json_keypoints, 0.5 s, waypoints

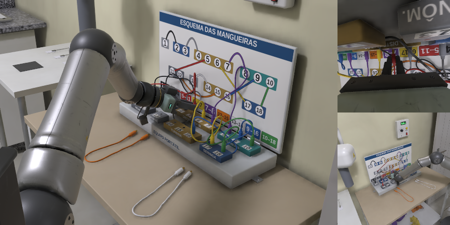R 757 -244 96, 40 -84 -37, 90 43 0, 10. Base. Camera -427 -232 639, 90 5 -43, 6 -100 1
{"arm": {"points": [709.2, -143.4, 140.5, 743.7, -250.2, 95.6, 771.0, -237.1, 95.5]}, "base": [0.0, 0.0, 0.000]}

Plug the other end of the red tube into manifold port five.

{"arm": {"points": [709.7, -143.5, 131.9, 747.8, -248.3, 86.4, 766.2, -239.6, 86.4]}, "base": [-0.3, -0.3, 0.000]}
